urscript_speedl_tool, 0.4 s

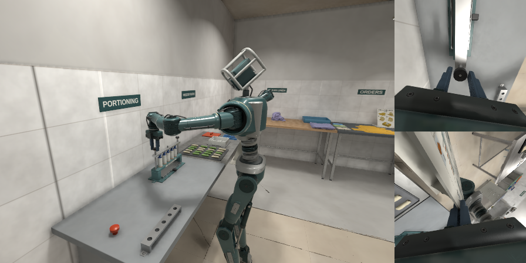R 384 386 1553, 12 68 -72, 80 -50 -34, 2. L -271 413 1141, 0 100 -1, 83 -1 -56, 37. Base. Camera 638, 0 25 97, 100 -1 0

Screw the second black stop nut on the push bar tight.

speedl(in_tool([0.000, 0.000, 0.000, 0.00, 0.00, 0.00]), a=5) # right
rq_move(254) # right
speedl(in_tool([0.000, 0.000, 0.000, 0.00, -0.01, -1.49]), a=5) # left
rq_move(197) # left
set_base([0.000, 0.000, 0.000])
